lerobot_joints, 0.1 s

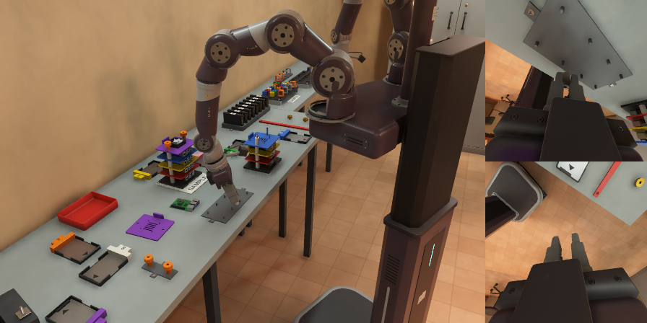R joints 18 20 34 102 0 24 -78, 391 -292 1067, 0 0 -100, 87 -50 0, 21. L joints 37 50 44 78 11 29 5, 297 343 897, -21 -27 -94, 80 -60 0, 13. Torso joints 887. Base. Camera -554 1022 1604, 67 -57 -47, -66 -75 -4
{"right_j1.pos": 17.6, "right_j2.pos": 20.0, "right_j3.pos": 34.1, "right_j4.pos": 101.9, "right_j5.pos": 0.2, "right_j6.pos": 23.9, "right_j7.pos": -78.0, "right_grip.pos": 22, "left_j1.pos": 37.3, "left_j2.pos": 49.6, "left_j3.pos": 43.7, "left_j4.pos": 77.8, "left_j5.pos": 11.3, "left_j6.pos": 28.6, "left_j7.pos": 5.0, "left_grip.pos": 14, "t1.pos": 887.2, "forward.pos": 0.0, "left.pos": 0.0, "turn_left.pos": 0.0}

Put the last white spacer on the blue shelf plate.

{"right_j1.pos": 17.7, "right_j2.pos": 20.1, "right_j3.pos": 34.1, "right_j4.pos": 101.8, "right_j5.pos": 0.2, "right_j6.pos": 23.9, "right_j7.pos": -78.1, "right_grip.pos": 22, "left_j1.pos": 33.9, "left_j2.pos": 41.1, "left_j3.pos": 43.6, "left_j4.pos": 84.1, "left_j5.pos": 12.7, "left_j6.pos": 31.0, "left_j7.pos": 7.2, "left_grip.pos": 0, "t1.pos": 887.2, "forward.pos": 0.0, "left.pos": 0.0, "turn_left.pos": 0.0}
